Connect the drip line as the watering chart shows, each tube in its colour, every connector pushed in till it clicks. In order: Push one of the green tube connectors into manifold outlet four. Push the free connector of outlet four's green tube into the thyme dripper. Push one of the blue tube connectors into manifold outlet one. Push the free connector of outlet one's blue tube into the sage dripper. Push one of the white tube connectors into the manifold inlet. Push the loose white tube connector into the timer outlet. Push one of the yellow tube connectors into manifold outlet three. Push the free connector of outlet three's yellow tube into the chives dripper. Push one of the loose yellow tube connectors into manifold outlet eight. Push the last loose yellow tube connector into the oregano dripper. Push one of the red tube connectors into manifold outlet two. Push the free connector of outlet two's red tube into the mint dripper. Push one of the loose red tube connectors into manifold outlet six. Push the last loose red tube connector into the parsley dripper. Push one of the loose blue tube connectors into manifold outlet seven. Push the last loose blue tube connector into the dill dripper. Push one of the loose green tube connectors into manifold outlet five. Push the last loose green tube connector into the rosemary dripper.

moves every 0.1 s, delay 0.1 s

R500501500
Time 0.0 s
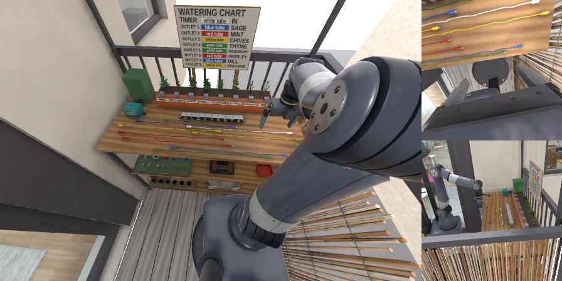C554 R567611345501600500600499505110e540524271

B501504498
B503515494
B505530489
B507543483
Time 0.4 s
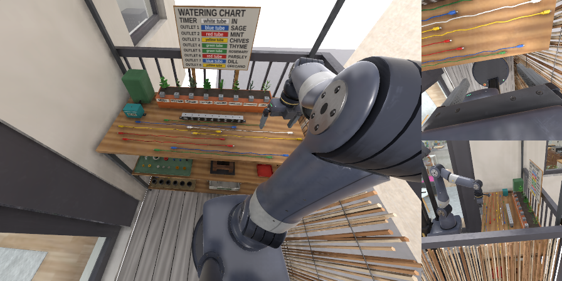C554 R567611345500600500600500505110e540524271

B509552479
B510557477
B510557477
B510553479
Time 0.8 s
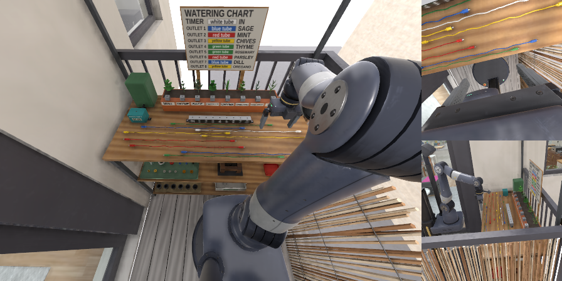C554 R568610345501600500600499505110e543524271

B509547481
B506536486
B503522491
hold
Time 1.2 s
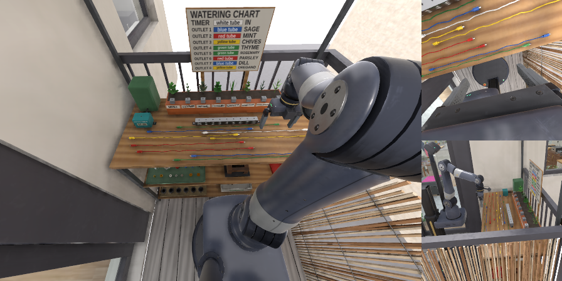C554 R568610345501600500600499505110e541524271

hold
hold
hold
R503505507499497498460
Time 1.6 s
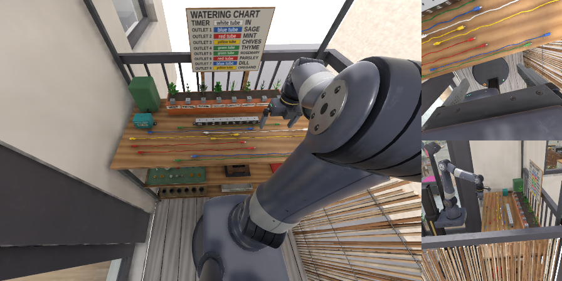C554 R568611345501600500600499505110e540524271

R507510517498492495460
R513518531496485491460
R517524543494480488460
R520529551492476486460
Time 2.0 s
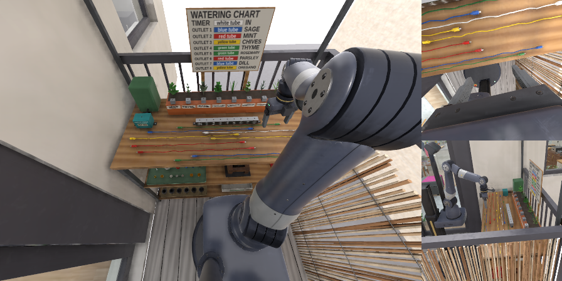C554 R573617358513599495596488525081e544528286

R522531554491473485460
R523531553490472485460
R524533552489470485463
R526538546487467485500
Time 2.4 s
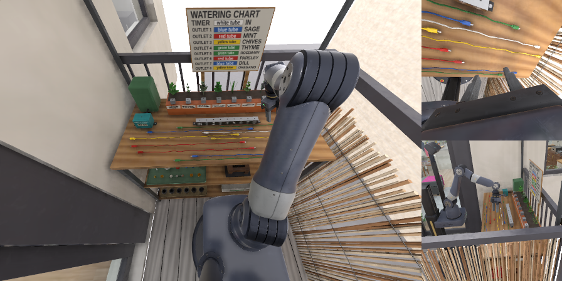C554 R583630381537592490573477564045e547540312

R528542539485464484500
R530547535482461483500
R530549530482461483500
R526548526484465486500
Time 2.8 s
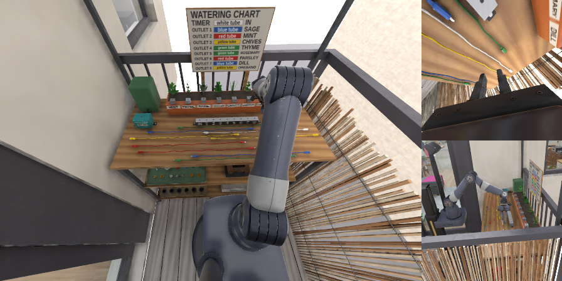C554 R595649396562578495524487596026e548557330

R520541522487473490500
R513530515492484493500
R508520509496492496500
R503509504
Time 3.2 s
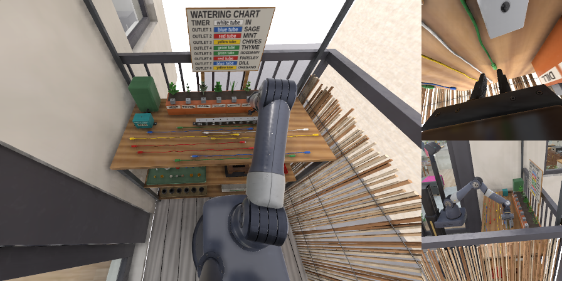C554 R601662404571571502496500600026e550568338

hold
hold
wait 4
R501501499
hold
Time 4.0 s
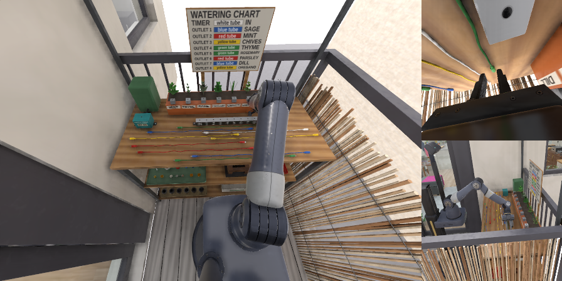C554 R601663404571571503496500600026e550569338

hold
hold
R504503500500499500493
R509507500
R516512501
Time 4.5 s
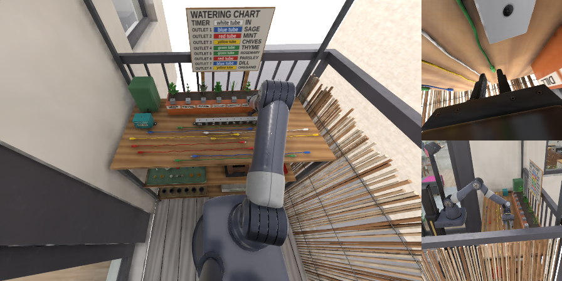C554 R603664404571571503495500600026e551570339

R520515502
R517516501
R511513501
R505511500
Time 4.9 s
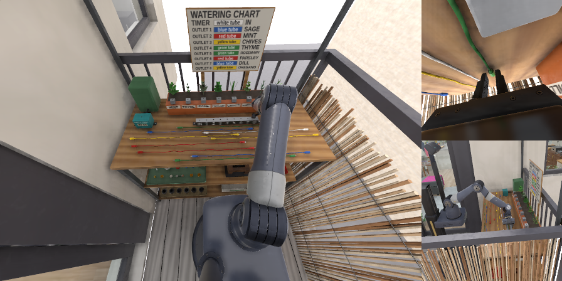C554 R610670405571571503495500600018e555575341

R503509500
hold
R503509499500500501482
hold
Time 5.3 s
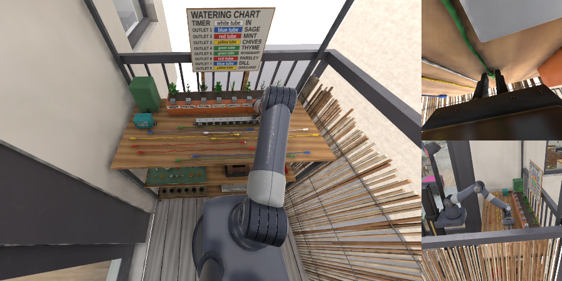C554 R610670405571570504495500600018e555575341

hold
R503509500500500500500
hold
hold
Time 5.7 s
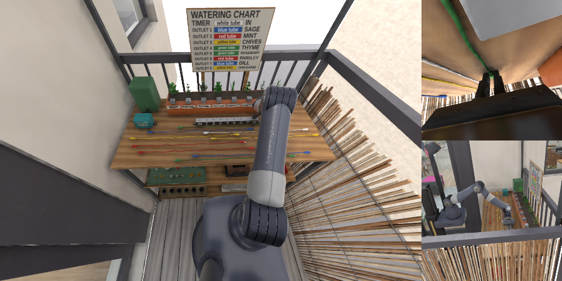C554 R610670405571570503495500600011e555575341

R503497500500500504500
R502484500500500508500
R498469500500500513500
R492466501499500516500
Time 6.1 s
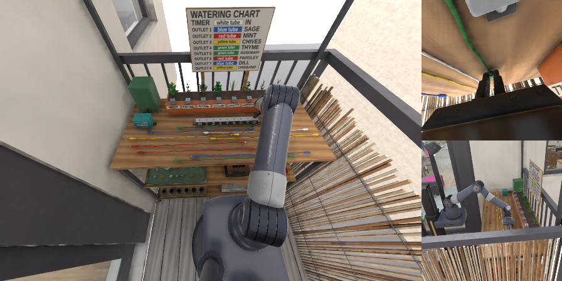C554 R611665405565576503495500600011e557569337

R493479501499500511500
R497494500
hold
hold
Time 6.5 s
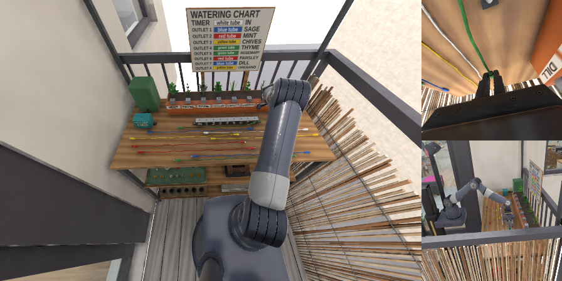C554 R608658405555584502495500600011e557566335

R494496500500502504500
R487491500500504509500
R476483500500508515500
R466477501501511521500
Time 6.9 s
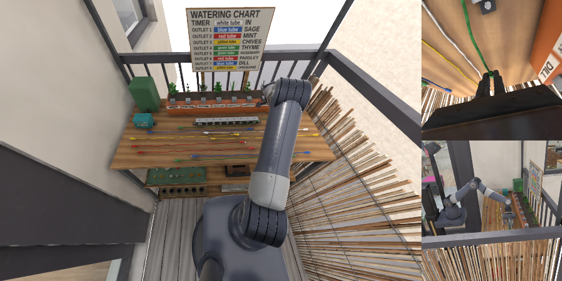C554 R605655405547588500499500600011e557564333

R459472502502513526500
R458471502503513527500
R455473502504514527500
R453479502506515527500
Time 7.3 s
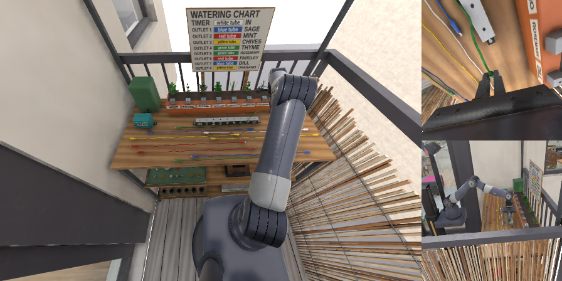C554 R587643406513599498518499598011e557559330

R449486503507516526500
R446493503508517524500
R443497503510518523500
R443498503511518523500
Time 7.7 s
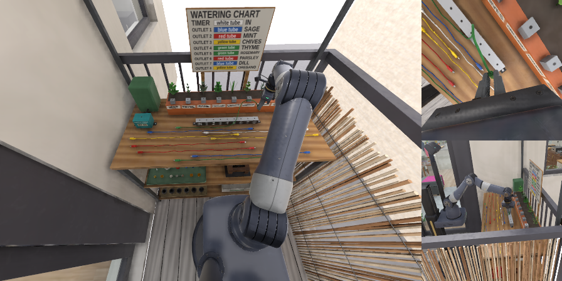C554 R562638408474595514544499590011e555552324

R443501503512518522500
R447505503513517519500
R453514502512516516500
R462524501510514512500
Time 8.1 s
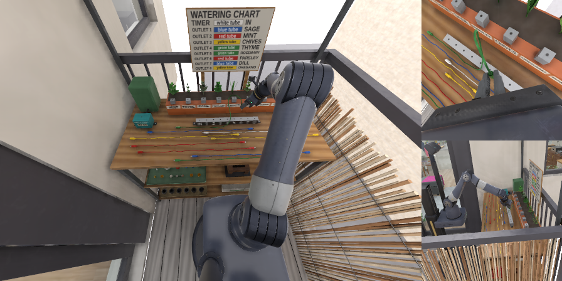C554 R541639410455582536563499578011e550546319

R471532500508511509500
R480534499506508506500
R489527499503505503500
R495518499
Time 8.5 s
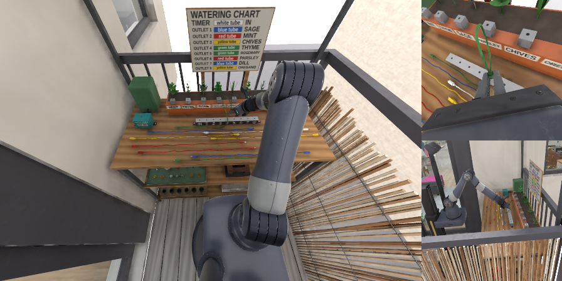C554 R529651410452571551573500568011e548549323

R499508499
hold
R500501499
hold
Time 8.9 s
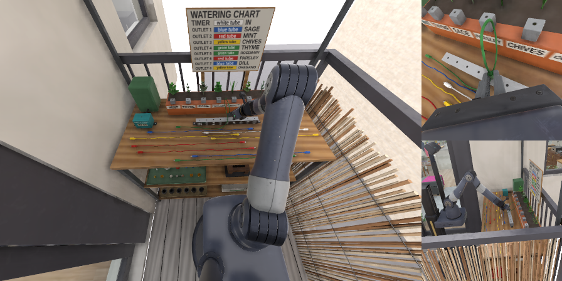C554 R528654410452571552574500567011e547550324

hold
hold
hold
hold
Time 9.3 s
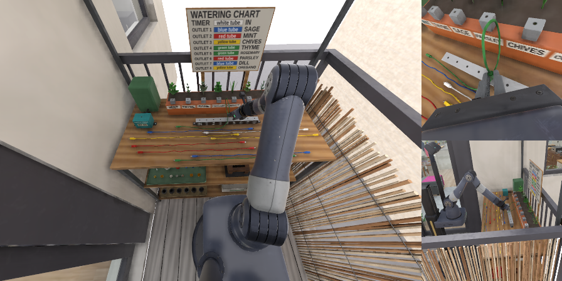C554 R528654410452571552574500567011e547550324

hold
hold
hold
hold
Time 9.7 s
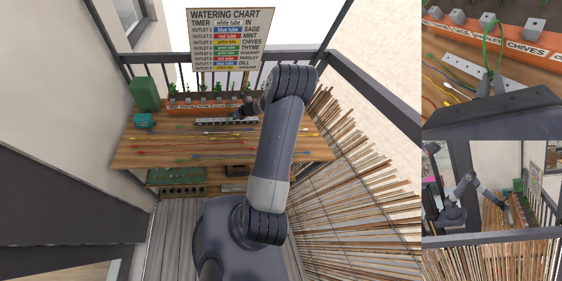C554 R528654410452571552574500567011e547550324

hold
hold
hold
hold
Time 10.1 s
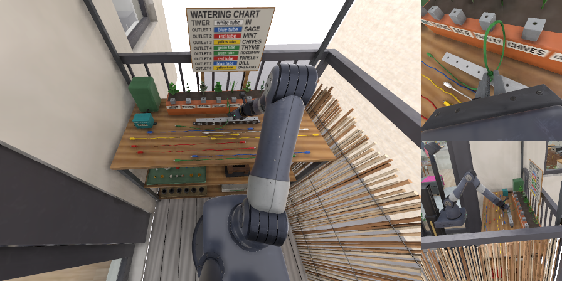C554 R528654410452571552574500567011e547550324

hold
hold
hold
hold
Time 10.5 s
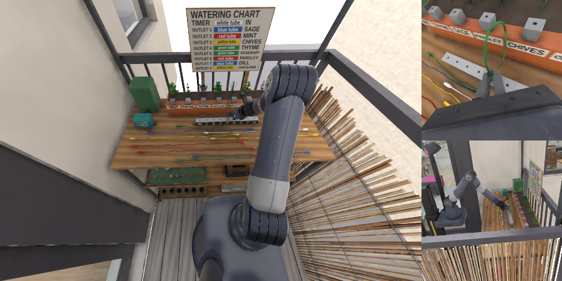C554 R528654410452571552574500567011e547550324

hold
hold
hold
hold
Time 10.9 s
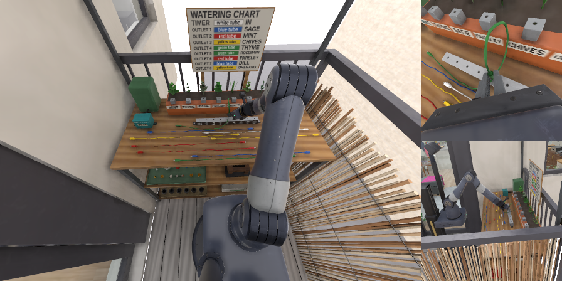C554 R528654410452571552574500567011e547550324

hold
hold
hold
hold
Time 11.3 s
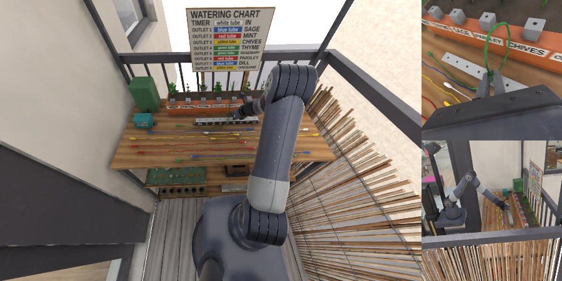C554 R528654410452571552574500567011e547550324

hold
hold
hold
hold
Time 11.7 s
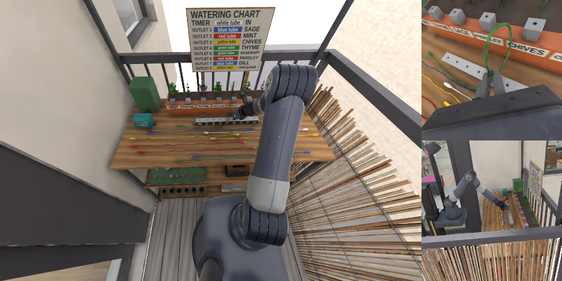C554 R528654410452571552574500567011e547550324

hold
hold
hold
hold
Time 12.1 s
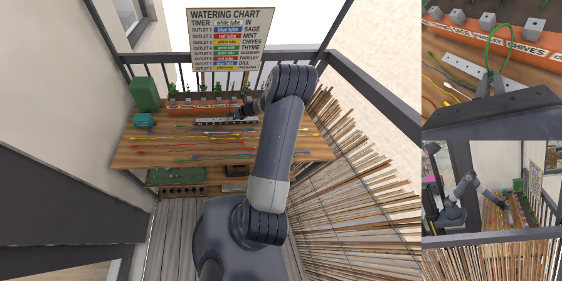C554 R528654410452571552574500567011e547550324

hold
hold
hold
hold
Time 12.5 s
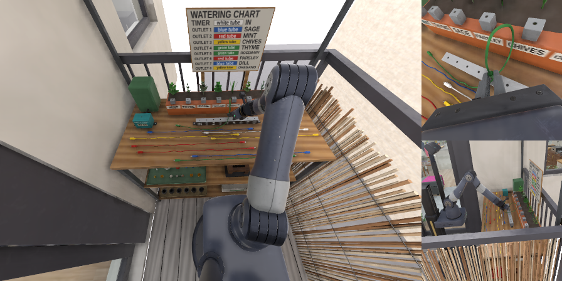C554 R528654410452571552574500567011e547550324

hold
hold
hold
hold
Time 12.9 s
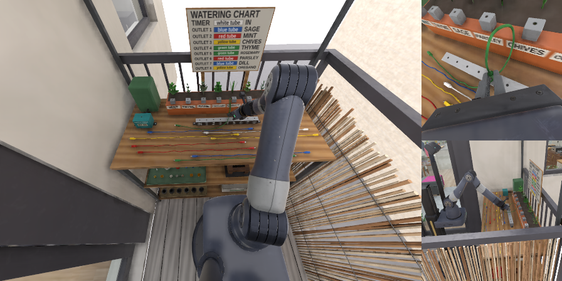C554 R528654410452571552574500567011e547550324

hold
hold
hold
hold
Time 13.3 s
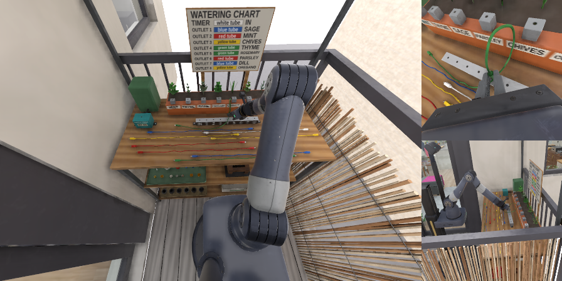C554 R528654410452571552574500567011e547550324

hold
hold
hold
hold
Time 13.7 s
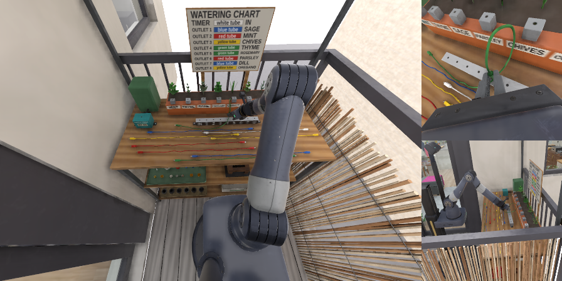C554 R528654410452571552574500567011e547550324

hold
hold
hold
hold
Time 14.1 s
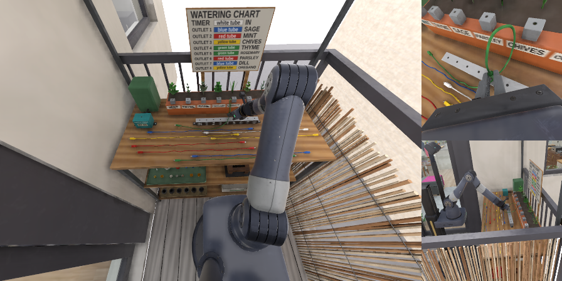C554 R528654410452571552574500567011e547550324

hold
R497503499
R495506499
R494507499
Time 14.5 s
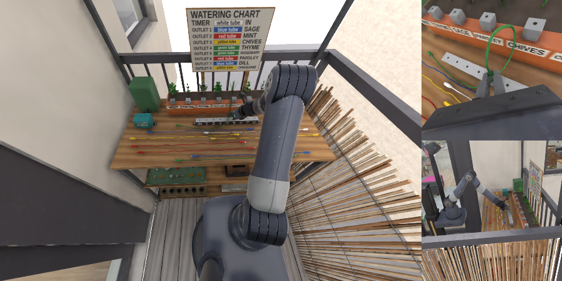C554 R527655410452571552574500567011e547551325

R495507499
R496506499
R500504499
R506502497
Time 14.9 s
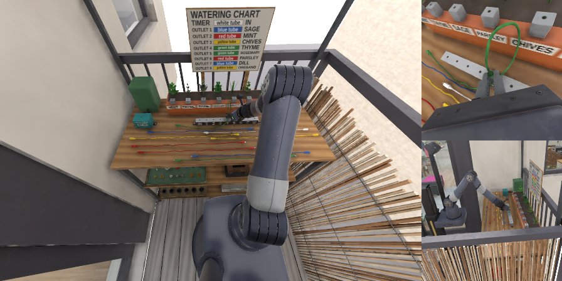C554 R526657410452571552574500567011e546552326

R511501496
R508501497
hold
R496501501
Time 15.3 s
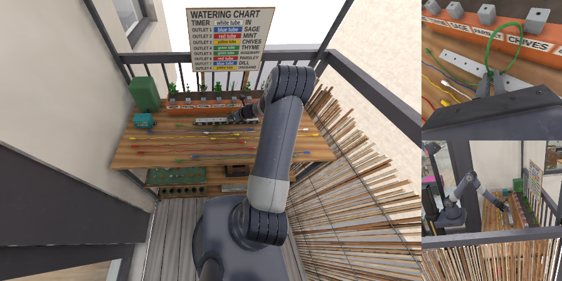C554 R529657409452571552574500567011e548552325

R492501502
R493503502
R498506501
R500509500
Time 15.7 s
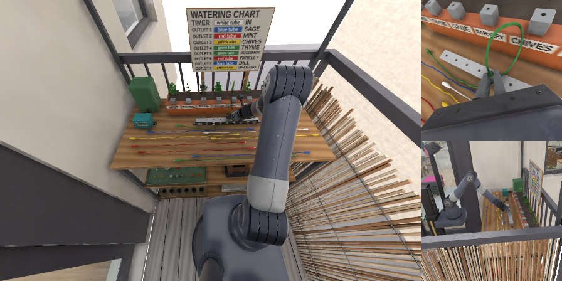C554 R526658410452571552574500567011e547552326

R500511499
R500512499
R500512499
R500509499
